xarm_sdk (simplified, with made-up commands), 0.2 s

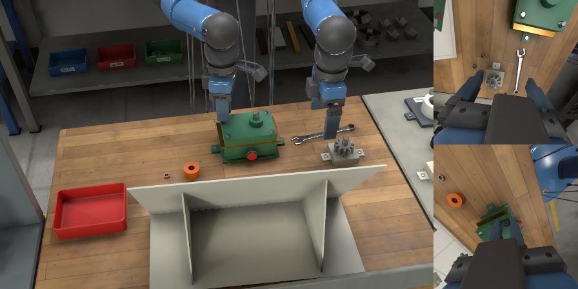R 475 -41 91, 0 0 -100, -98 18 0, 20. L 526 187 101, 0 0 -100, -99 -11 0, 94. Base. Camera 1353 -45 839, -72 -1 -70, 2 100 -4
right.set_servo_cartesian([475.4, -40.9, 90.9, -179.9, -0.1, -100.4])
right.set_gripper_position(182)
left.set_servo_cartesian([525.6, 187.3, 101.3, 179.8, 0.2, -84.0])
left.set_gripper_position(848)
base.move(0.0, 0.0, 0.0)

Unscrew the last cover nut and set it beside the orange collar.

right.set_servo_cartesian([475.6, -40.9, 90.4, -180.1, -0.1, -105.9])
right.set_gripper_position(1)
left.set_servo_cartesian([525.6, 187.3, 101.3, 179.8, 0.1, -84.0])
base.move(-0.1, 0.1, 0.0)
